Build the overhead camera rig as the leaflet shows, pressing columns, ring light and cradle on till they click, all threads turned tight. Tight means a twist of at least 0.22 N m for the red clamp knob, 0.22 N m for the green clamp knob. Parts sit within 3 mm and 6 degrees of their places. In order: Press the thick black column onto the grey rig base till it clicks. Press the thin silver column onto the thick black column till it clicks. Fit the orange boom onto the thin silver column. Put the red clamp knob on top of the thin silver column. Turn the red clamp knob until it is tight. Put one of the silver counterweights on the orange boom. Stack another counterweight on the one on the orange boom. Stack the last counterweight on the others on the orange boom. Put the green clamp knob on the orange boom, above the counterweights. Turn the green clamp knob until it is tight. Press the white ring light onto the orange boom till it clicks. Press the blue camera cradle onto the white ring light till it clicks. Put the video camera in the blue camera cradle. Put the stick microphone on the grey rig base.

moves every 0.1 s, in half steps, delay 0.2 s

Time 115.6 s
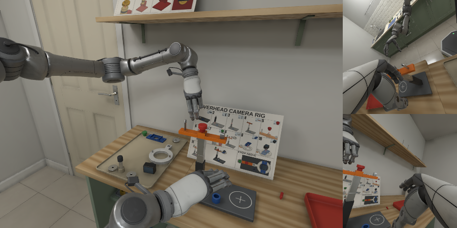C523 R523599354548566557576436511104t509490633i525612635m506613635r489613631e417594262 L521578442528595511489491599050t513482634i526416636m507416636r489457571e419541479

L468566616481444481500t500503500i500497500m500497500
L470570617478444490500t500501500i500499500m500499500
L473572614477444500500t500503500i500497500m500497500
L474576612476444509500t500501500i500499500m500499500
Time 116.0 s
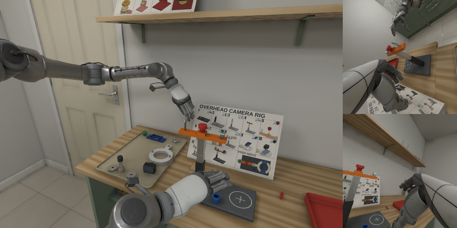C523 R523599354548566557576436511104t509490633i525612635m506613635r489613631e417594262 L515594470537592515445509583054t513484634i526414636m507414636r489457571e397548487

L475578608475444517500t500503500i500497500m500497500
L477580602475444523500
L481578593479448524500
L484576577483454524500
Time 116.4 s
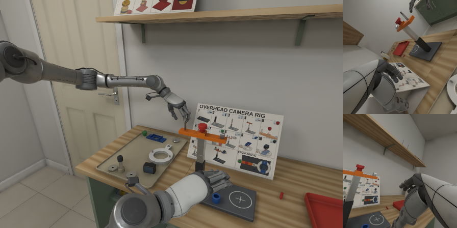C523 R523599354548566557576436511104t509490633i525612635m506613635r489613631e417594262 L509611493521597509415514552059t512487634i526412636m507411636r489457571e393554486

L487570561488460521500
L489562545492468516500
L492552529496474511500
L495548515497480508500
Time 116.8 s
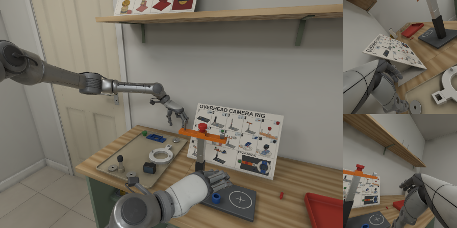C523 R523599354548566557576436511104t509490633i525612635m506613635r489613631e417594262 L506625506506600502404505526060t512487634i526411636m507411636r489457571e401558482

L495538507501488504500
L496530501501494503500
L499516497
L499506497
